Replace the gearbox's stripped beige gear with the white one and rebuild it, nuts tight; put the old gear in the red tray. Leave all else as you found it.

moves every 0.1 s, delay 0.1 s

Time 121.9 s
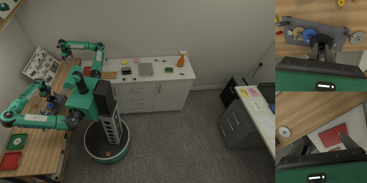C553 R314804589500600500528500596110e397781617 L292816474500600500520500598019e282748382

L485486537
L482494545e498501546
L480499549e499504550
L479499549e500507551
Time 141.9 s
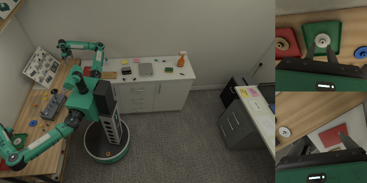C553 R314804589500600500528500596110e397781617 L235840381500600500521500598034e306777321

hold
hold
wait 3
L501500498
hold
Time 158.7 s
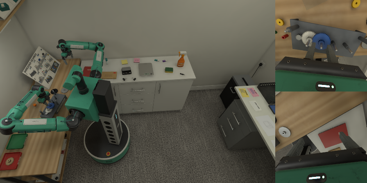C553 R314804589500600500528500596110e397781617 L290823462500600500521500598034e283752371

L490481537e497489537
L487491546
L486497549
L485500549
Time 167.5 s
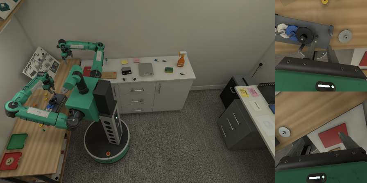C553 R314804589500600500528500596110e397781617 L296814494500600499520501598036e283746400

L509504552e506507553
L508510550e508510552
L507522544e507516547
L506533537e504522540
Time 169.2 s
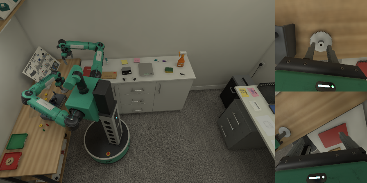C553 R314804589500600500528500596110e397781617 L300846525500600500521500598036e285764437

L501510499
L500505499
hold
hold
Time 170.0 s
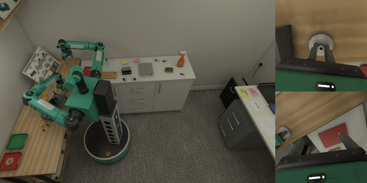C553 R314804589500600500528500596110e397781617 L300851525500600500521500598021e285767438

hold
hold
L501486499
L501470499e503485497
L501454499e505476495
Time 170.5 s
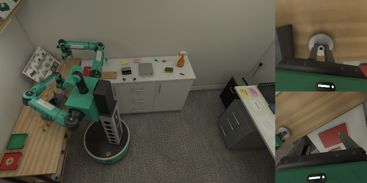C553 R314804589500600500528500596110e397781617 L300848525500600500521500598020e285767438

L501445497e506474493
L500440493e505474489
L499442487e504474483
L497450474e500475473
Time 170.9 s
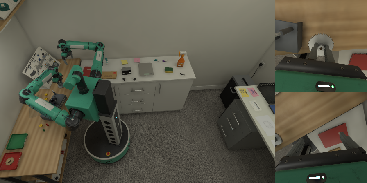C553 R314804589500600500528500596110e397781617 L300826524500600500521500598020e287756434

L495461461e496479462
L494475450e493486453
L493487444e492492448
L493494441e492497445
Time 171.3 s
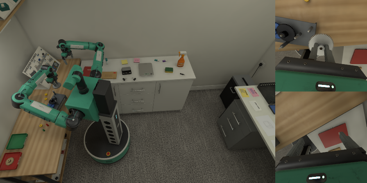C553 R314804589500600500528500596110e397781617 L298812507500600501521500598020e285746418

L493499444e494500448
L495507458e496504462
L497513474e496507479
L500512489e497506493
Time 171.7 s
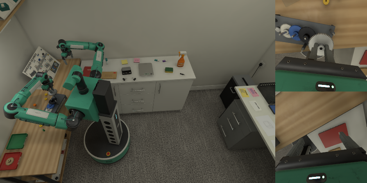C553 R314803589500600500528500596110e397781617 L295813488500600501521500598020e283746397

L501506496
hold
hold
hold
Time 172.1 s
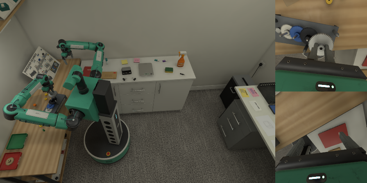C553 R314804589500600500528500596110e397781617 L295816486500600500521500598020e282747395

hold
L500506500
L500512500
L501514499
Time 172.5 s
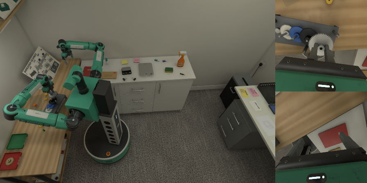C553 R314804589500600500528500596110e397781617 L295818486500600500521500598020e282748395

L501510498
L501505499
hold
hold
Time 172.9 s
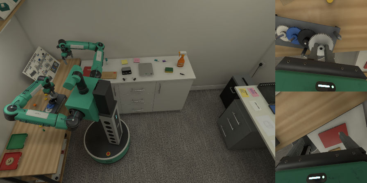C553 R314804589500600500528500596110e397781617 L295822486500600500521500598020e281750396

hold
L500506499
L500514499
L500515499
L500511499
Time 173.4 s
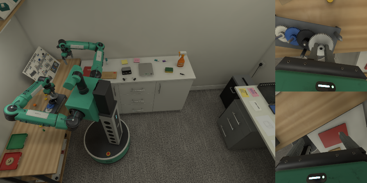C553 R314803589500600500528500596110e397781617 L295825486500600500521500598020e280752396

hold
L500501499
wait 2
L500501499500500500512
hold
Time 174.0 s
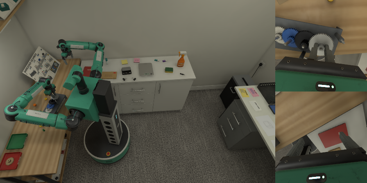C553 R314804589500600500528500596110e397781617 L295828486500600500521500598020e279753396

hold
hold
L502496499
L502490499
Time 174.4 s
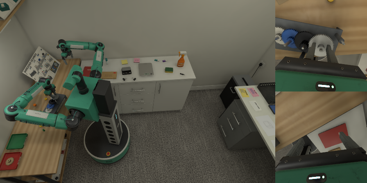C553 R314804589500600500528500596110e397781617 L294828486500600500521500598032e279753397

L501482499e504490498
L501476498500499500497
L500474490
L499475476500500500500
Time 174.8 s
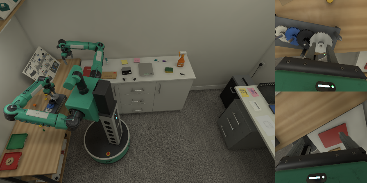C553 R314804589500600500528500596110e397781617 L295822486500600500520500598032e281750396

L498481461
L498491451e506499453
L497498448e508502450
L497499447e510505448
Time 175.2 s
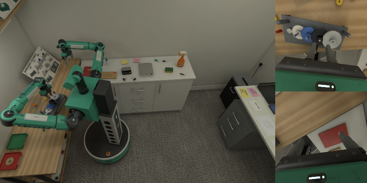C553 R314803589500600500528500596110e397781617 L294815472500600500520500598029e283747381

L497499448e512508448
L497500447e515510448
L497500446e519512447
L498499447
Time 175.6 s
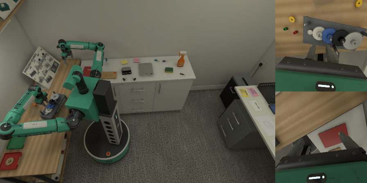C553 R314804589500600500528500596110e397781617 L292815451500600501520499598029e288750358

L498501447
L497504448
L497515455
L498531467e515521473
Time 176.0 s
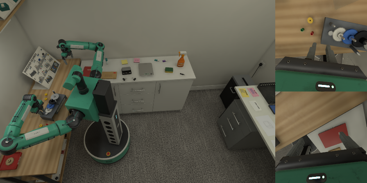C553 R314803589500600500528500596110e397781617 L290815429500600501520499598029e298758336

L499543481
L500547492
L501542498
L501533499
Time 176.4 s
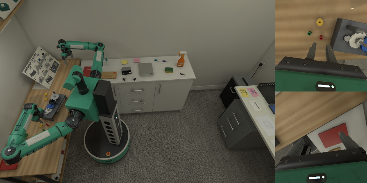C553 R314803589500600500528500596110e397781617 L289831420500600500520500598029e301767328

L501520500
hold
hold
hold
